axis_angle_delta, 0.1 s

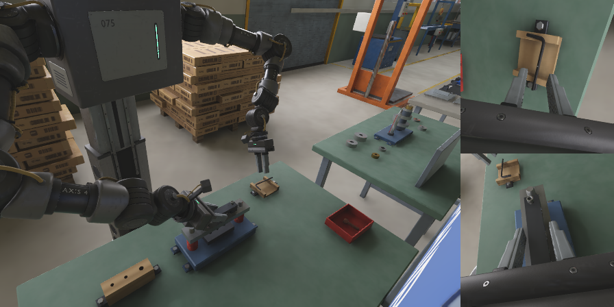R 486 -11 115, 14 78 -61, 98 -18 0, 36. L 427 318 62, 45 -25 -86, -84 22 -50, 30. Base. Camera 828 -402 670, -52 65 -55, 75 66 6

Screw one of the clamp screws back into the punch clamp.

right position: -0.1 0.0 0.7; rotation: -0.73 0.05 0.68 0.4
left position: 0.0 0.0 0.0
base: 0.0 0.0 0.0
